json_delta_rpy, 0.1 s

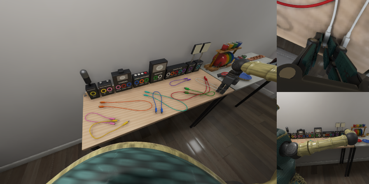R 734 -645 860, -5 -4 -100, 62 -78 -1, 15. Base. Head 5 46. Camera 131 5 1410, 70 6 -72, 8 -100 0

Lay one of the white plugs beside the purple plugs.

{"arm": {"rotation": {"roll": -0.2, "pitch": 0.0, "yaw": 0.0}, "grip": 0.00}}
